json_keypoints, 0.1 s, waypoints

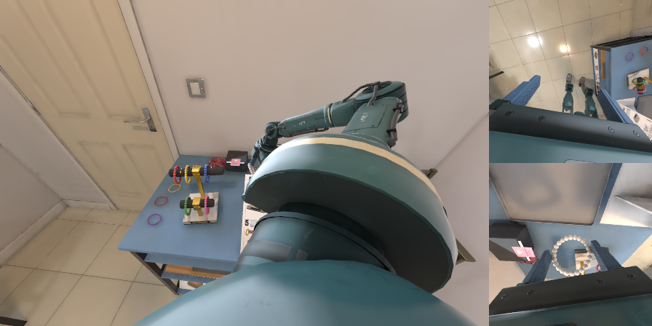R 310 -558 160, 29 16 -94, -66 75 -8, 77. L 527 218 500, 0 0 -100, 0 -100 0, 110. Base. Head -59 40. Camera 73 -73 644, 39 -66 -64, -86 -51 0
{"right": {"points": [275.7, -577.3, 273.0, 342.3, -594.2, 163.4, 278.7, -521.8, 156.1]}, "left": {"points": [526.9, 217.7, 620.3, 527.0, 152.8, 500.3, 526.8, 282.8, 500.4]}, "base": [0.0, 0.0, 0.000], "head": [-1.034, 0.691]}

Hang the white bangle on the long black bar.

{"right": {"points": [294.6, -541.3, 287.8, 379.2, -536.1, 192.3, 326.7, -465.6, 190.0]}, "left": {"points": [527.1, 217.8, 619.2, 527.2, 152.9, 499.2, 527.0, 282.9, 499.3]}, "head": [-1.031, 0.691]}
